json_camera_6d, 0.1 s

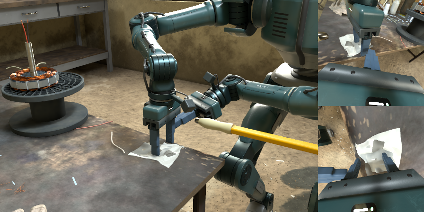R 10 100 855, 2 92 38, -52 34 -79, 63. L 44 48 902, -83 48 -26, -45 -31 84, 0. Camera 432, -2 -92 -38
{"right": {"position": [0.010, 0.100, 0.855], "rotation": [0.854, 0.182, -0.488, -0.520, 0.336, -0.785], "gripper": 0.063}, "left": {"position": [0.044, 0.048, 0.902], "rotation": [-0.324, -0.816, -0.478, -0.446, -0.313, 0.838], "gripper": 0.000}}

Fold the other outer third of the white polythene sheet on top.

{"right": {"position": [0.012, 0.103, 0.860], "rotation": [0.855, 0.182, -0.485, -0.517, 0.349, -0.781], "gripper": 0.063}, "left": {"position": [0.044, 0.048, 0.902], "rotation": [-0.325, -0.816, -0.478, -0.446, -0.313, 0.838], "gripper": 0.000}}
